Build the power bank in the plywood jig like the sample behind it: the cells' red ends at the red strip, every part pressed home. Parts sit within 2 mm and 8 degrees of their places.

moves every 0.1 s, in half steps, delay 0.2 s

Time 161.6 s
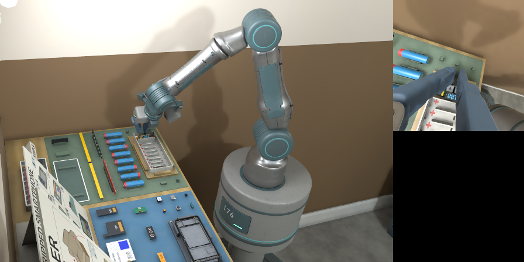C533 R479730597478585548591501540008e563612573

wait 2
R506500502500510500500
R507500505500522500500
R507500505500528500500
R507500505500528500500
R507500504500528500500
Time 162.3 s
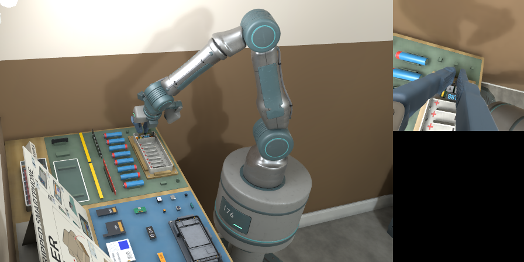C533 R479730598483585550595501531008e561613573

R509500504500530500500
R509502504500528500500
R508500503500528500500
R508500503500528500500
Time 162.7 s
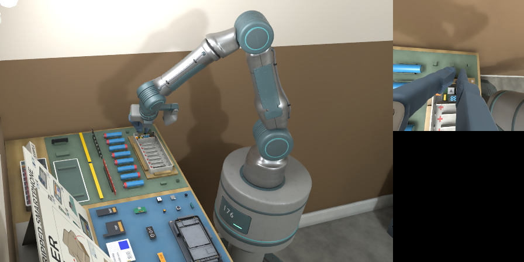C533 R480730598493585552599501513008e557614572

R508502502500528500500
R510500504500528500500
R510500503500530498500
R510502503500530498500
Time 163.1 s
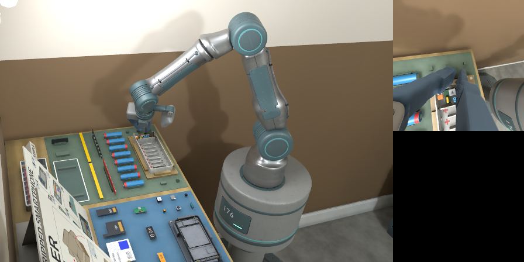C533 R481730599505585552599501490008e552616572

R509502502500528500500
R509500504500528500500
R509500503500528500500
R510500503500528500500
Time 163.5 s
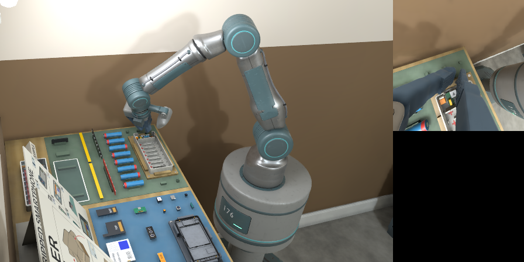C533 R482730599515585550596500471008e549618573

R510500502500528500500
R510500502500526500500
R508500502500524500500
R509500504500524500500
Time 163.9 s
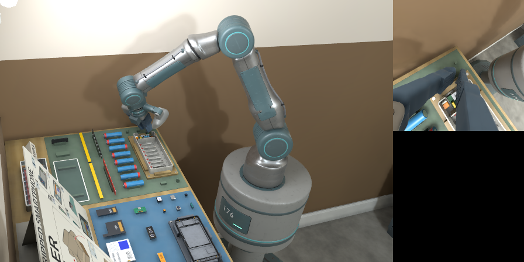C533 R484730599526585545587500450008e544620574

R509500503500524500500
R510500503500524500500
R508500501500522500500
hold
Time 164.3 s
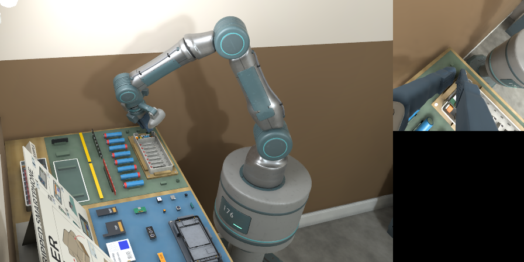C533 R485730600533585541578500438008e542621575

R506500500500504500500
hold
hold
hold
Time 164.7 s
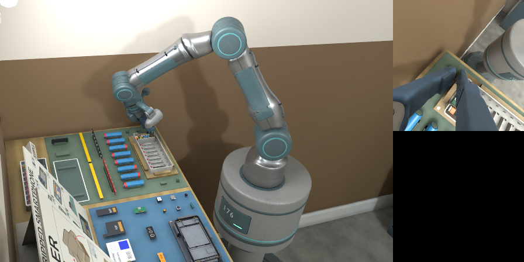C533 R485730600537585537572500430008e541622576

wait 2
R503498500
R503496500
R503490500
R501486501500498500500
R501490504497478503500
R500496508493458507500
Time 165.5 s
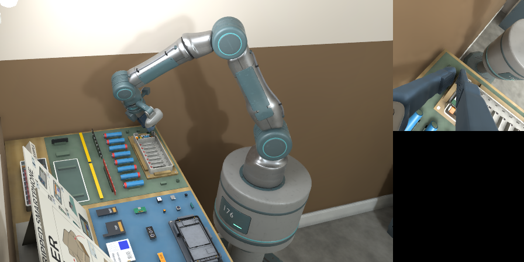C533 R485728600537585538572500430008e542622576

R499498508491448508500
R499498508490446507500
R498500508489446504500
R498500510488446503500
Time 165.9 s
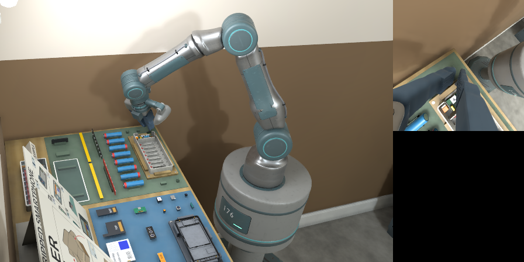C533 R485729602519589542592500460008e551617576

R499500509489448504500
R499500506488452502500
R500502504494470503500
R502506502498488502500
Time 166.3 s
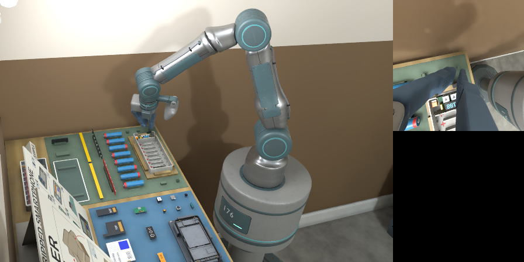C533 R484729603503592539600500493008e558614577

R502508500500498500500
R502506500
R502502500
hold
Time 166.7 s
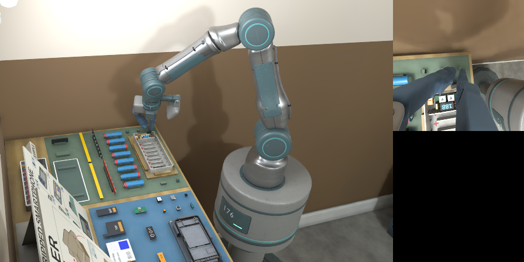C533 R484731604499593537600500503008e560613577

R504498498
R502498496
R502498494
R502498494
R504496494
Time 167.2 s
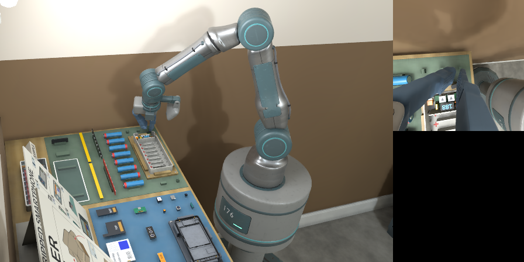C533 R484731603499593537600500503008e560613577

R502496494
R502498496
R502498496
hold
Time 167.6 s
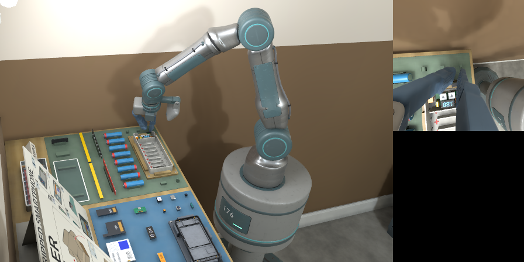C533 R484731602499593537600500503008e560613577

hold
hold
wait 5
R502494502
R502490502
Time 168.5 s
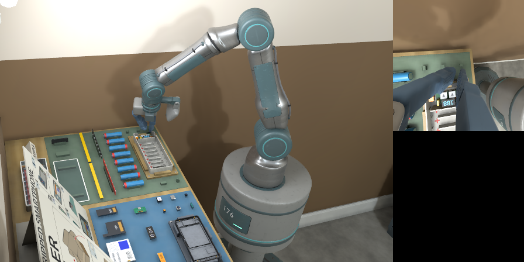C533 R484731602499593537600500503008e560613577

R502486500500496500500
R500488494500480500500
R498494490500462500500
R495498488500454500500
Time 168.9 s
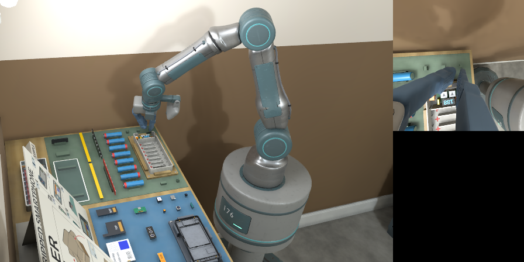C533 R484729602498593537600500506008e561612577

R494498487500452500500
R495498486500452500500
R496496488500456500500
R496496494500472500500
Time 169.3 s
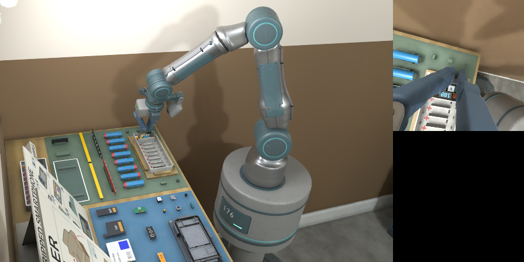C533 R482729599486593534592499539008e566611576

R501498498
R503500499
R503502499
R503502499
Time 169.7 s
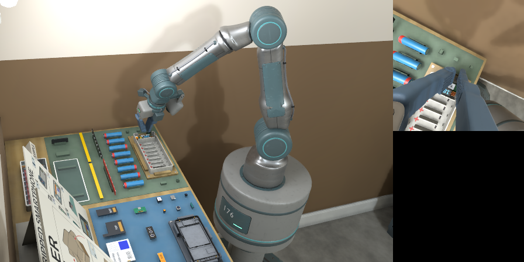C533 R481730598481593532584499554008e569610576

R503502499
hold
R502500501499502502500
R502500501499516502500
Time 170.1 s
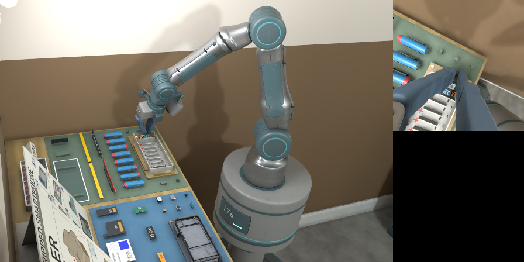C533 R481730598481593532584499554008e568610576

R501500503500530500500
R499500502501536498500
R499500502500538500500
R501500503500538500500
